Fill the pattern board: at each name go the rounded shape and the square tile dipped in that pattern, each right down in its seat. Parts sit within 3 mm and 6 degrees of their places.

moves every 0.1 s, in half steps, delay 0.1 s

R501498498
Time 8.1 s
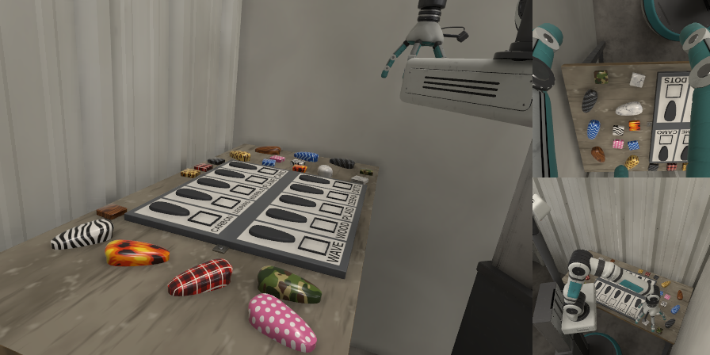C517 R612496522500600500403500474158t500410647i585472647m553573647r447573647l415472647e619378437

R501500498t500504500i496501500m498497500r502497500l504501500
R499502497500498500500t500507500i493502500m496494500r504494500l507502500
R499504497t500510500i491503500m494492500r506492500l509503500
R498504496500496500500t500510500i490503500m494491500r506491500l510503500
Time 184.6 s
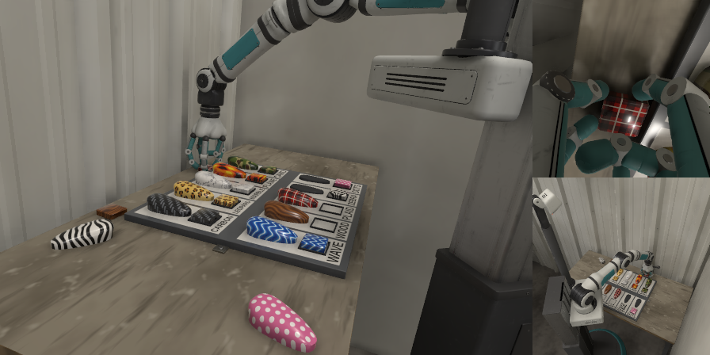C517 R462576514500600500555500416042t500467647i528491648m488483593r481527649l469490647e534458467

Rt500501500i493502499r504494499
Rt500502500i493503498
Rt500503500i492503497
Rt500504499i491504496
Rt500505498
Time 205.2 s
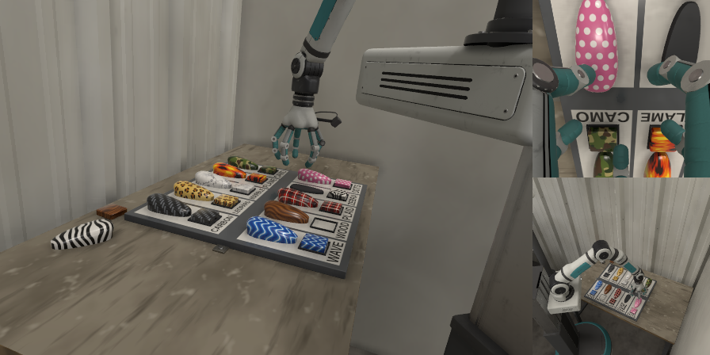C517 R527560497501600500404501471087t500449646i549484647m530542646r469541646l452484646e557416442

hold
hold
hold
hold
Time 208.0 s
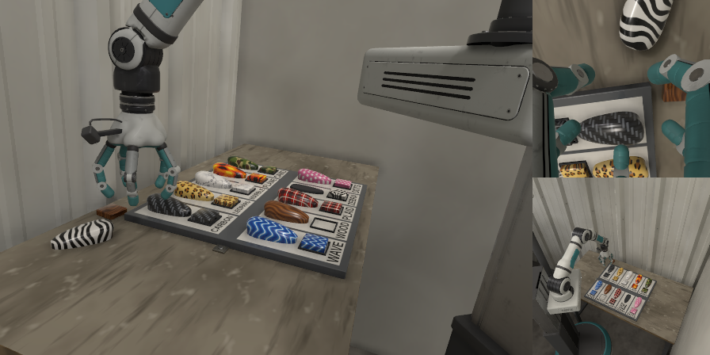C517 R438563408500600500497500600088t500448646i550483646m531542646r469542646l450484646e510433391

R447552443501534503500
R463546458501524503500
R481536478499514502500
R494524491499506502500
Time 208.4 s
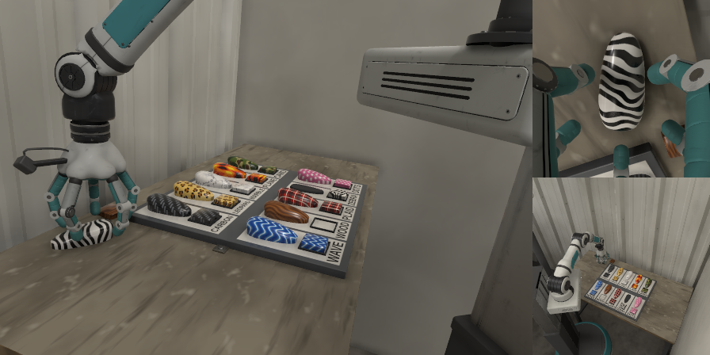C517 R428573397500600500518499598088t500448646i550483646m531542646r469542646l450484646e506445386

R499510497
hold
hold
R504498501
Rt500501500i499501500m499499500r501499500l501501500
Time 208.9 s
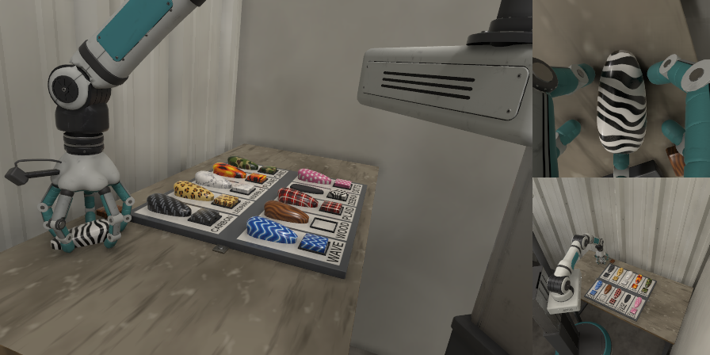C517 R427577396500600500521500598088t500448646i550483646m531542646r469542646l450484646e505449386

Rt500505500i495502500m497496500r503496500l505502500
Rt500508500i492503500m495493500r505493500l508503500
Rt500511500i489503500m494491500r506491500l510503500
Rt500511500i489504500m493491500r507491500l511503500
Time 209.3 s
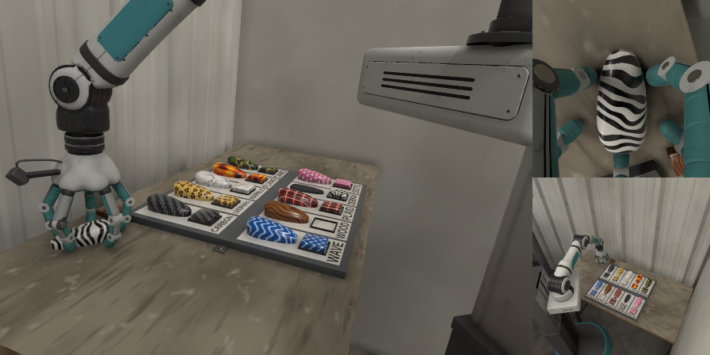C517 R427577396500600500521500598081t500452646i546485647m529540646r472539646l453485646e505449386

Rt500502499i496501499m498497499r502497499l503501499
Rt500504498i491502497m496495498r506492497l506502498
Rt500508497i485503495m494492496r510486494l510503496
R503496499m494492497
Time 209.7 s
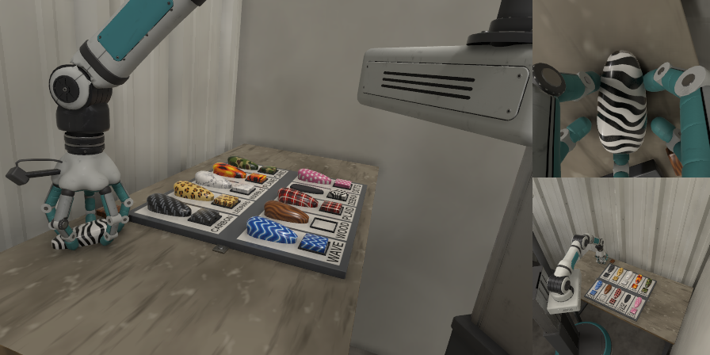C517 R427577396500600500521500598068t500456646i542487646m523531645r474536646l463488645e506449386

R503482499r509488496
R504468501t500509498i487502497l502501500
R515450510500494500500i488501497m499499500
R530438520500484500500i488500497
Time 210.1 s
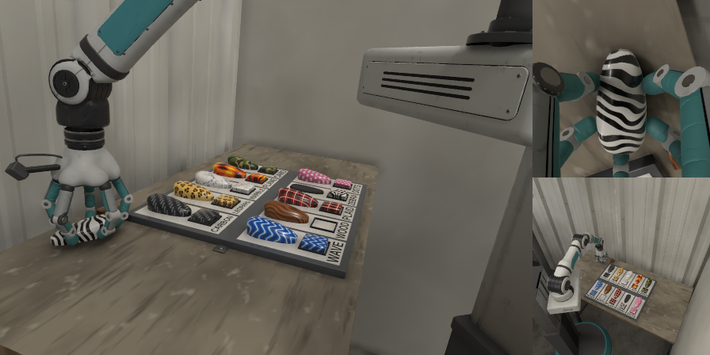C517 R427573396500600500520500598063t500457646i540489646m519526643r475534646l469490643e507443387

R548440537500472500500
R568452550500464500500
R587472565501454498500
R599488575501446498500i487499497m498498499r508489497
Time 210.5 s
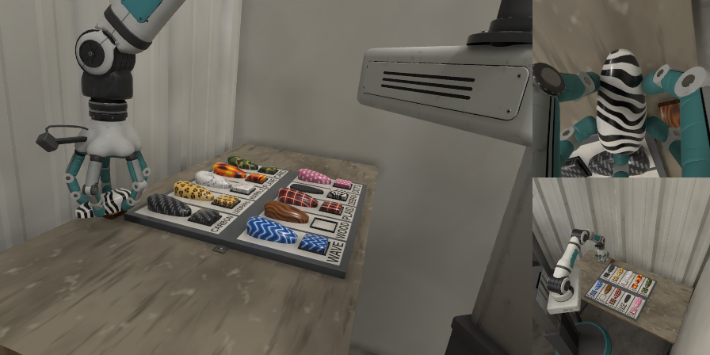C517 R436562404499600500502500600063t500457646i540489646m520527644r475535646l469490644e511430390

R607498581500440500500
R609498582500440500500
R610498580501440498500
R608498579501440498500
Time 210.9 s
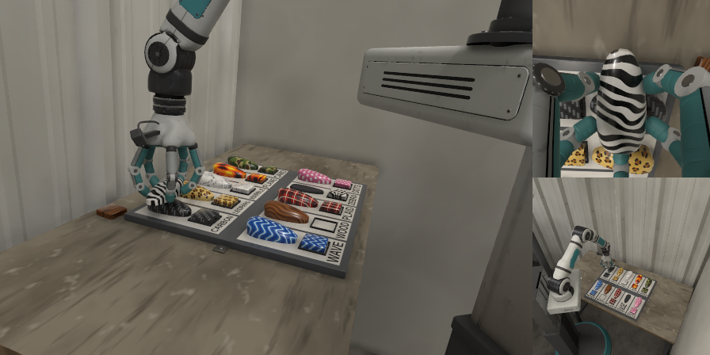C517 R458561421499600500461500592063t500457646i540488646m519527644r475535646l469490644e520418400

R608498579501440498500i487498497
R607498581501438498500
R607498581501438498500
R607498581500440500500
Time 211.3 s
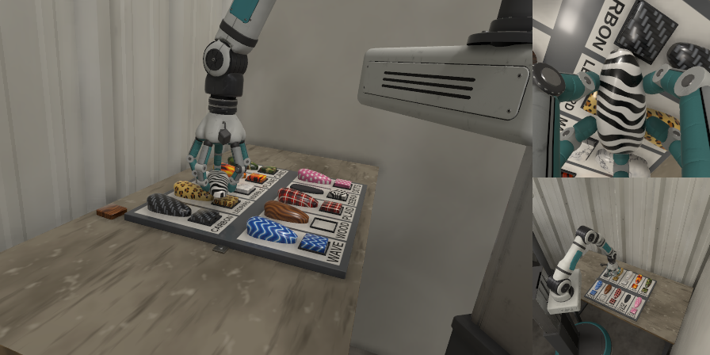C517 R481561438499600500424500566063t500457646i540488646m519526644r475534646l469490644e529412411

R607496581500440500500
R610498580501440498500
R608498579503440499500t500510497i487497497m498499499r508490497l502502499
R606498578501440498500
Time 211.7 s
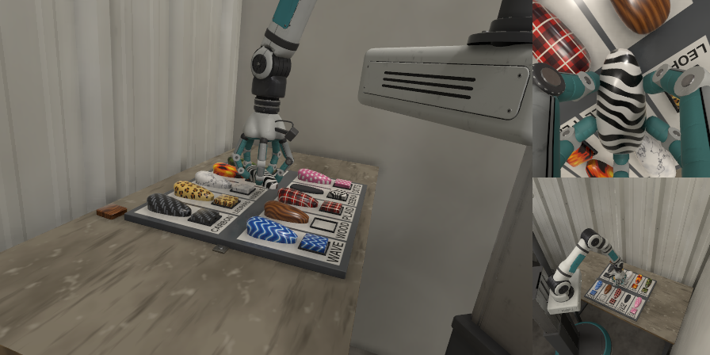C517 R508561458500600499402500521063t500457646i540488646m519526644r475534646l469490644e544408426

R597502574501444498500
R585508564501452498500
R566522549501462498500
R547532534503472499500
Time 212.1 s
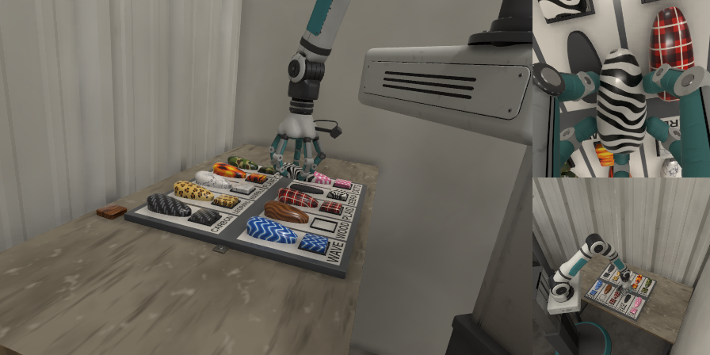C517 R527563473500600499402500483063t500457646i540488646m519527643r475535646l469490643e554410435

R526534519502484501500
R513526506500494500500
R504514501
hold
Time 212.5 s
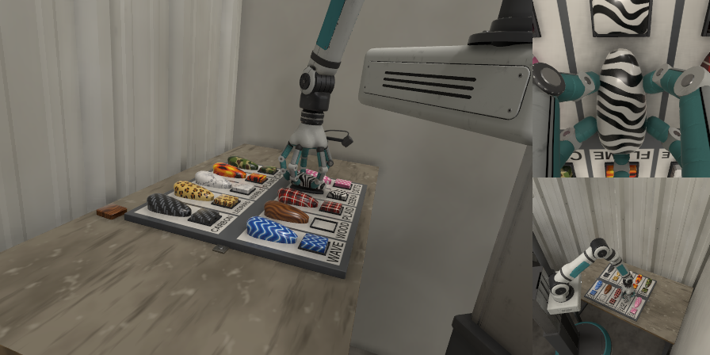C517 R532569477500600499404500472063t500457646i540488646m519527643r475535646l469490643e555414439

hold
Ri486496497l503501499
hold
R502502497500502500500
R502508497500504500500
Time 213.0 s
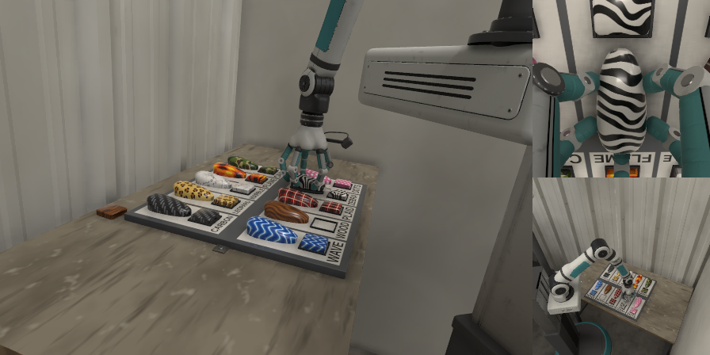C517 R532570477500600499404500473063t500457646i541487646m519527643r476535646l470490643e555415440

R501510498
R503508499
R503506499
R504504498
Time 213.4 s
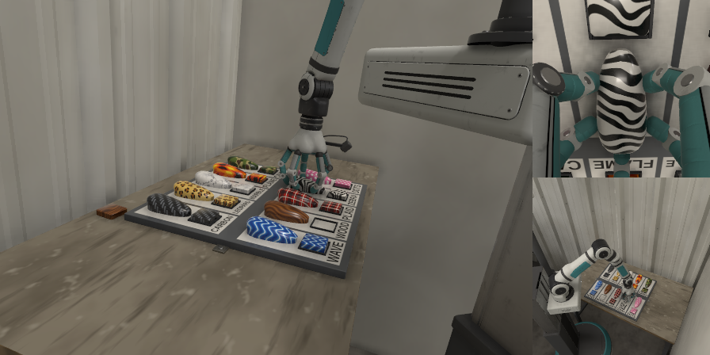C517 R532572477500600499403500474063t500457646i541487646m520527643r476535646l470490643e554417441

Rm498500500r506490497
R504500498
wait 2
R504502498t500505499i493499499m499499500r503495499l501501500
Rt500499500i500500501m500499500r500499500l501500500
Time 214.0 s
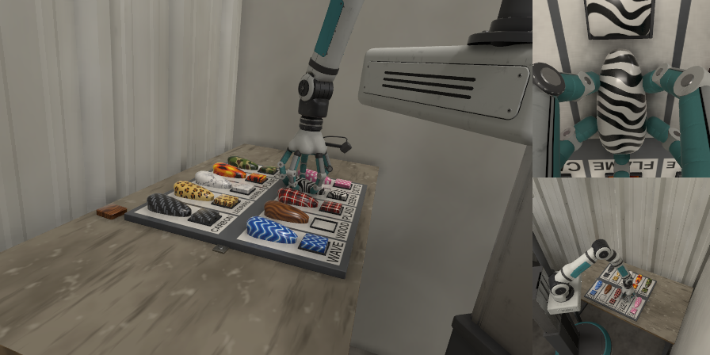C517 R532572477500600499403500474063t500457646i540487646m519527644r476535646l470490643e554417441

Ri501500500m500501500r500501500l499500500
R502498497t500499500i501499500m501501500
Rt500499500r500500499l499499500
R503494499t500498500i501498500m501501500r500500499l498499500
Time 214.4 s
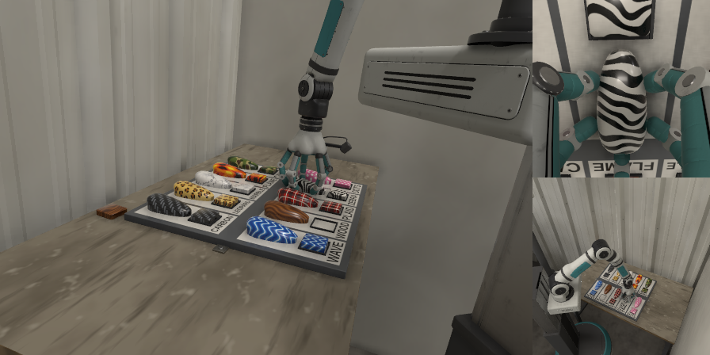C517 R532573477500600499403500474066t500455646i542488647m520528644r474537647l469490644e554417441

R503484499t500495500i504497500m503504500r497503500l495498500
R499472497t500491500i508495500m508511502r495506500l487496502
R488458489502498501500t500494500i506497500m508511502l486495502
R472452481502494501500t500498500m507509502r497503500l488496502
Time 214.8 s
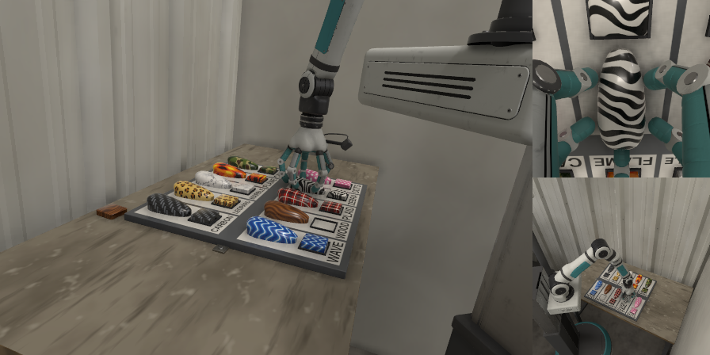C517 R532570477500600499403500474075t500451646i546486647m523532644r472539646l464488644e554415439

R450460471500492500500i501500500m504505501l493498501
R430476461498490499500l496499501
R411488450500486500500
R396494440500482500500m501501500
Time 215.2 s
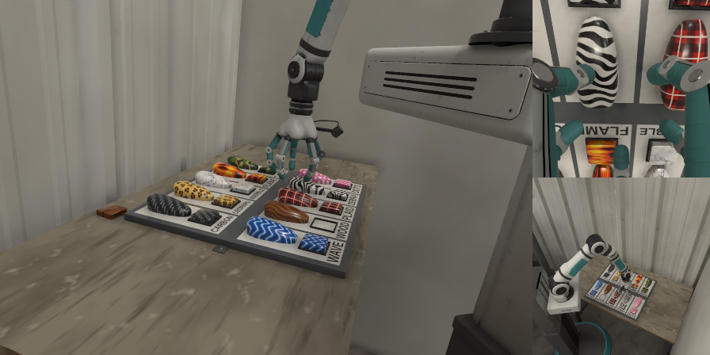C517 R519562470501600500405500468086t500448646i549484647m530541646r469542646l452484646e547410430

R389498436499482502500
R386498436499482502500
R387498435499482502500
R386498433499482502500
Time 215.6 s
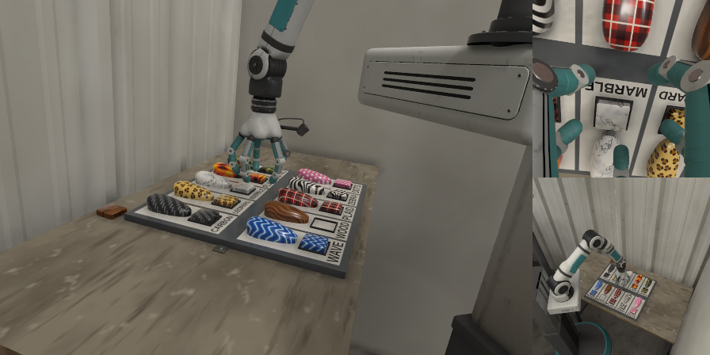C517 R494562456501600500411501455087t500448646i549484647m530541646r469542646l452484646e535413421

R387498435499482502500
R386498436501482503500
R386498436501480503500
R387498435500480500500
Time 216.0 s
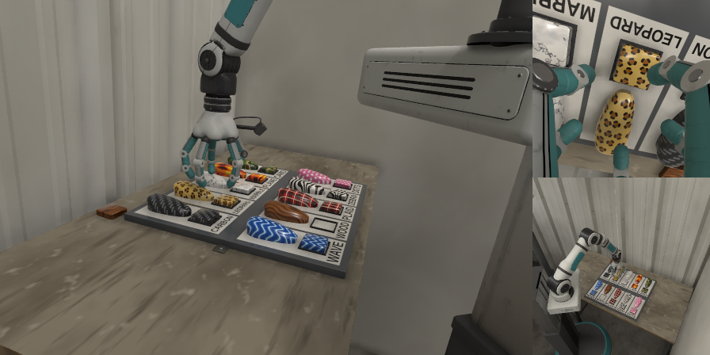C517 R472562444500600500417500445087t500448646i549484647m530541646r469542646l452484646e526418413

R387498435500482500500
R389498436499482502500
R397498441499484502500
R412502448499486502500
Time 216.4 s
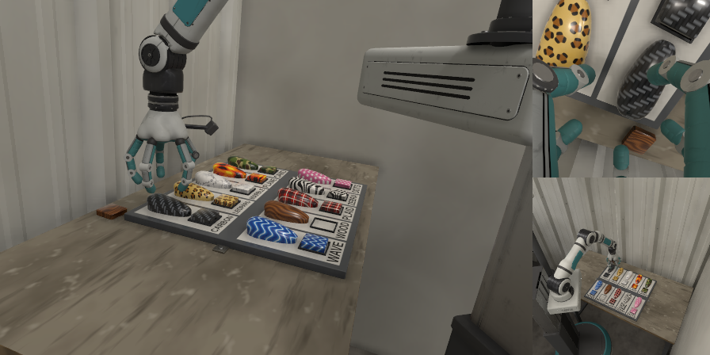C517 R444562429501600500427501432087t500448646i549484647m530541646r469542646l452484646e514432402

R433512460501490503500
R454522472501492503500
R475524483
R490520493499498502500
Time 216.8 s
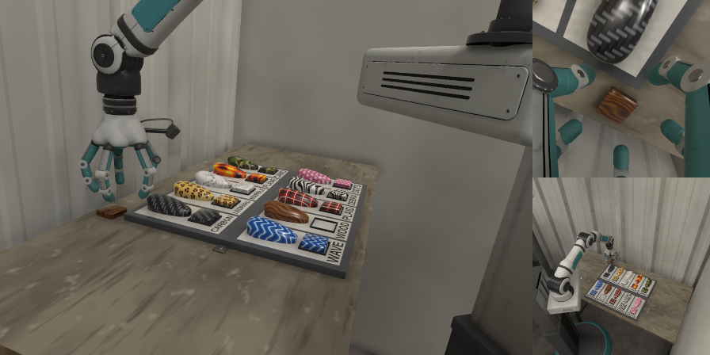C517 R430565421501600500432501427087t500448646i549484647m530541646r469542646l452484646e509443399

R499510497
hold
hold
hold
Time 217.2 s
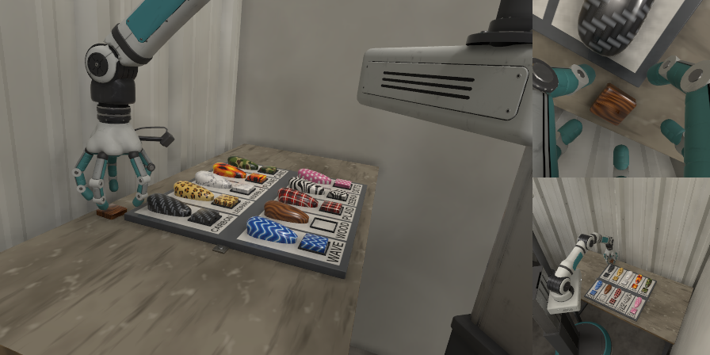C517 R429568421500600500432500427087t500448646i549484647m530541646r469542646l452484646e509444399

R503498499
hold
R504498501
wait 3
Rt500506501i497501501m498497501r501499501l498499500
hold
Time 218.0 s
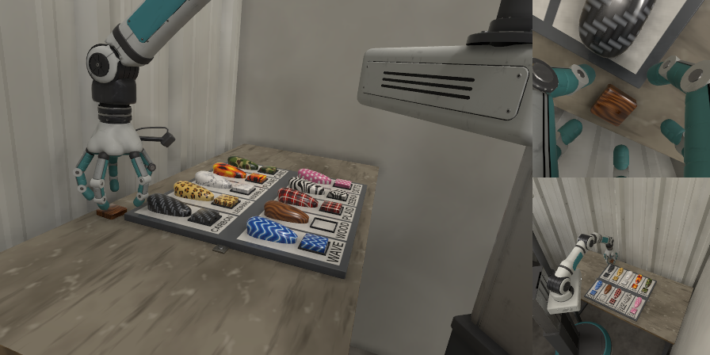C517 R430568421500600500432500427087t500449646i549484647m530541646r469542646l452484646e509444399

Rt500506500i493502499m497497500
Rt500507500i493502499m497496500l499500500
Rt500507500i493502499m497496500
Rt500507500i494502499m497496500
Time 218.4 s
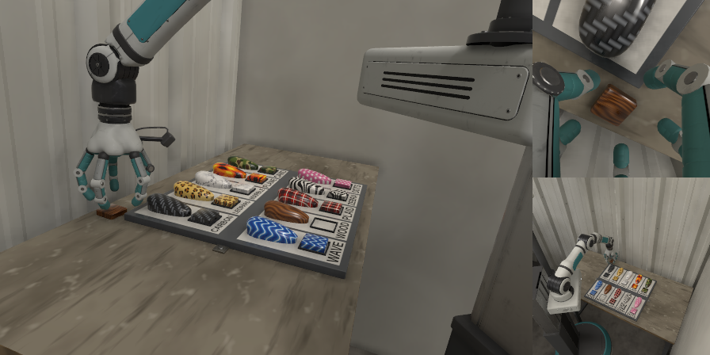C517 R430568421500600500432500427077t500457647i542486646m527537647r470541647l450484646e509444399

Rt500505500i494502499m497496500
Ri494502499m497496500
Ri494502498
Ri494502498
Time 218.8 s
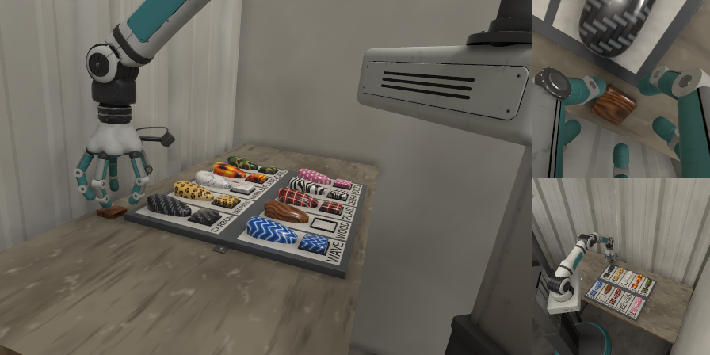C517 R430568421500600500432500427069t500463647i536488645m524533647r470541647l450484646e509444399

Ri494502498
Ri494502498
Ri492503497
R501498498i492503497
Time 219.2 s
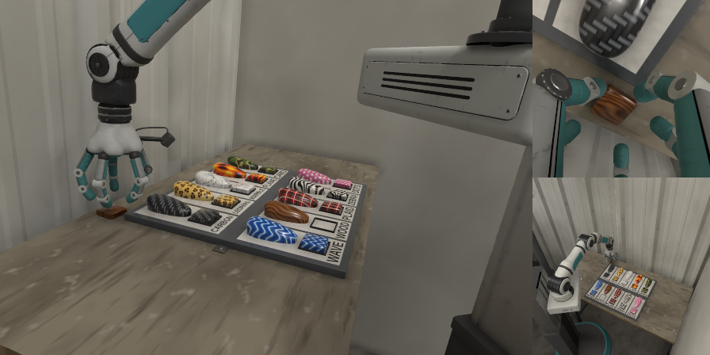C517 R430568421500600500432500427068t500463647i530490643m523532647r470541647l450484646e509444399

Ri492503496
R498500499i492503496
R498502499i492502496
R500504500i492502496
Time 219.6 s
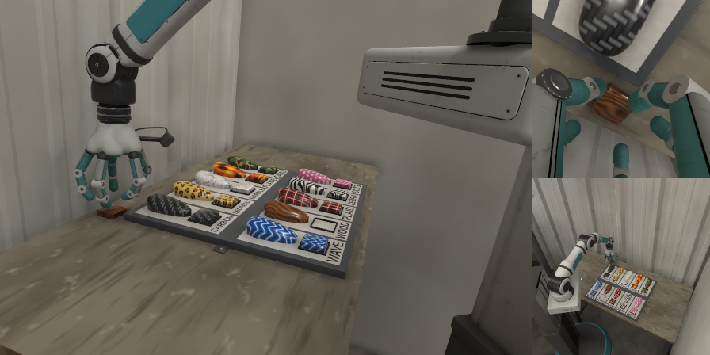C517 R429568421500600500432500427068t500463647i520494639m523532647r470541647l450484646e509445399

R500504500i492502495
R500506500i493502495
R498508499i493503495
R500508500i493502495
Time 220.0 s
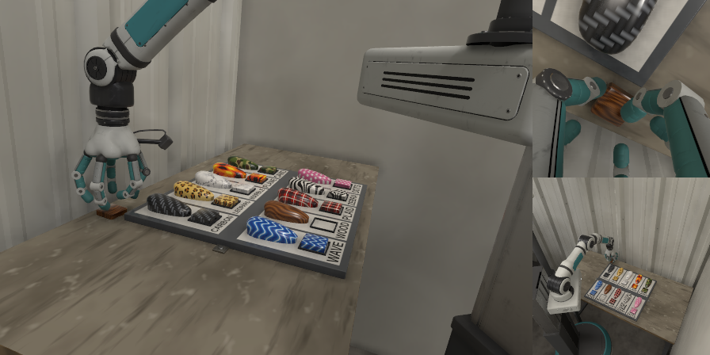C517 R428570421500600500432500427068t500463647i511496633m523532647r470541647l450484646e508448399

R500508500i493502495
R501510498500502500500i494502494
R504512498i494502494
R504510498i494502494
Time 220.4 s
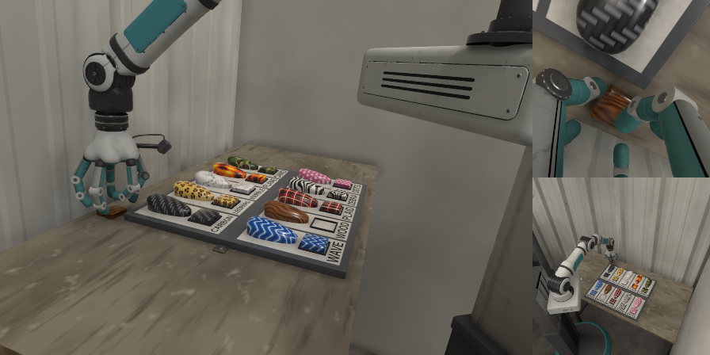C517 R428573421501600499431500427068t500463647i503499627m523532647r470541647l450484646e508450399

R503508499i494502494
R501508498i495502494
R503508499i495502494
R504504498i495502494
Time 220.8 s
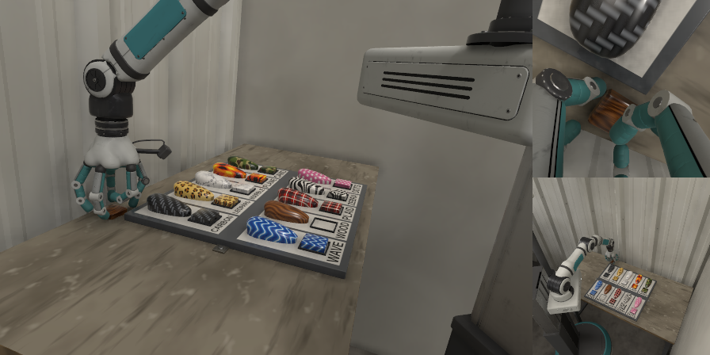C517 R428575421500600499431500427068t500463647i497501621m523532647r470541647l450484646e508452399

R503500499i495502493
Ri495501493
Ri496501493
Ri496501493
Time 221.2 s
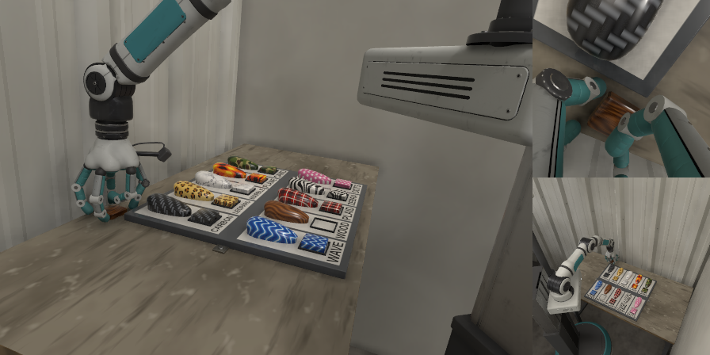C517 R428576421500600499431500427068t500463647i491503613m523532647r470541647l450484646e508453399

Ri496501493
Ri496501499r504494500l506502501
Ri497501493r504495500l505502501
Ri497501493r504495500l505502501
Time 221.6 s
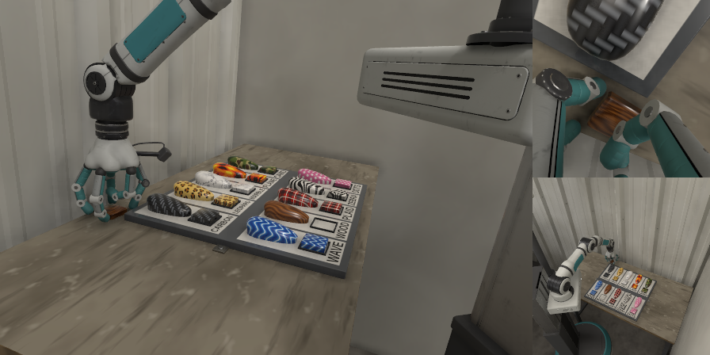C517 R428576421500600499431500427068t500463647i487504607m523532647r471540647l451484647e508453399

Ri497501492r504495500l506502500
Ri497501494r504495500l507502500
Ri497501495r504495500l507502500
Ri497501495r504494500l507502500
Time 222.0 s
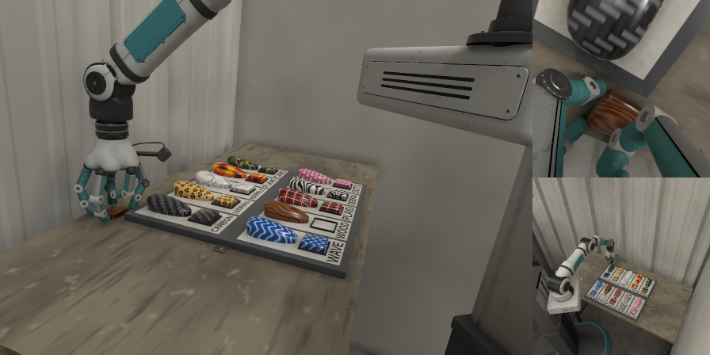C517 R428576421500600499431500427062t500463647i484505600m523532647r476534647l458486647e508453399

Ri497501495r503496499l507502499
hold
hold
Rt500508500m498497501r501498500l504501500
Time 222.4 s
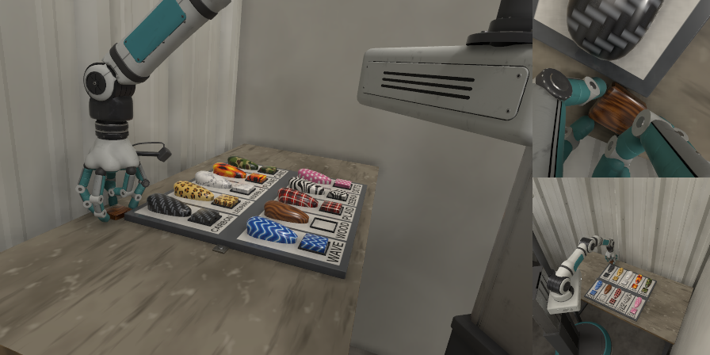C517 R428576421500600499431500427058t500463647i480506594m523532647r480529646l466489647e508453399

Rl503501500
Rm498497501
Rt500505499m498497501r501498500
Rt500506499m497497501r502496500
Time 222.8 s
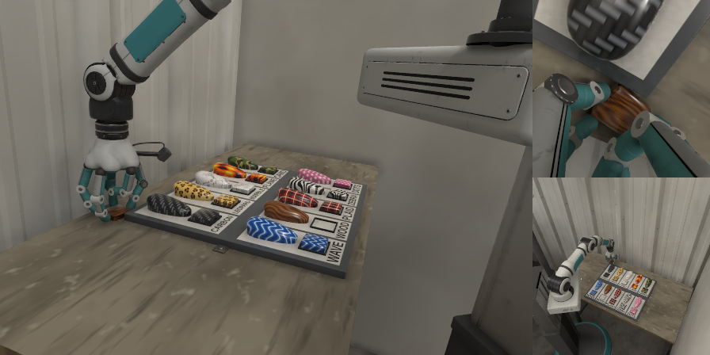C517 R428576421500600499431500427052t500469647i480506593m521529648r480528647l469490647e508453399

Rt500507498m497496500r503494499
Rt500507498m496495500
Rt500507497m496494499r504492498
Rt500506496m496494499r504492497
